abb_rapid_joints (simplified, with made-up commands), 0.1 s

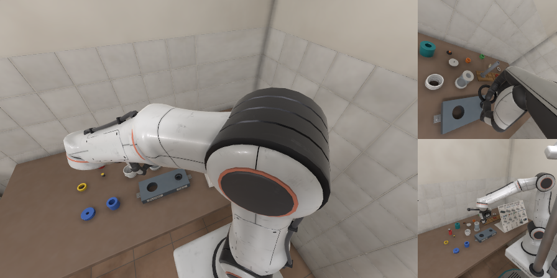R joints -42 1 120 -65 80 78, 470 185 180, -6 -9 -99, 75 -66 2, 0, tips 24 54 154, 26 77 157, 9 63 92, -15 60 81, -31 59 74. Torso joints 519. Base. Camera 15 125 737, 64 -28 -71, -40 -92 0
MoveAbsJ [-42.1,0.5,119.8,-65.1,79.6,78.2], v10, fine, tool0;
g_MoveTo 0.0;
Set_thumb [24.3,53.6,154.3];
Set_index [26.3,76.6,156.8];
Set_middle [9.3,62.8,91.9];
Set_ring [-14.6,59.6,81.4];
Set_little [-30.9,58.9,74.3];
Set_torso [519.1];
Set_base [0.0,0.0,0.0];

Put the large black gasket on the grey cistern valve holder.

MoveAbsJ [-46.1,6.9,121.0,-63.8,75.1,87.4], v400, fine, tool0;
Set_thumb [25.2,56.8,153.0];
Set_index [27.5,72.6,154.8];
Set_middle [9.3,62.6,91.8];
Set_ring [-14.8,59.3,81.2];
Set_little [-30.0,58.3,74.9];
